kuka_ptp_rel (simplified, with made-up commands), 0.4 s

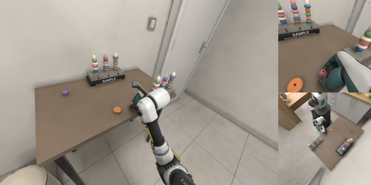R joints 37 21 130 14 -104 62, 558 -285 28, 34 39 -86, 75 -66 0, 10, tips 15 29 124, 15 65 125, 6 43 69, -10 40 61, -21 39 55. Torso joints 138. Base. Head -32 24. Camera 206 -52 431, 64 -49 -60, -51 -85 14

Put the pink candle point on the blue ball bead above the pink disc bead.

PTP_REL {A1 6.48, A2 16.26, A3 -1.80, A4 14.34, A5 -1.82, A6 10.59}
GRIP(0.0)
SET_middle({middle_x 0.1, middle_y 0.3, middle_z -4.5})
SET_ring({ring_x 0.2, ring_y 0.7, ring_z -4.3})
SET_little({little_x -0.9, little_y 1.1, little_z -2.6})
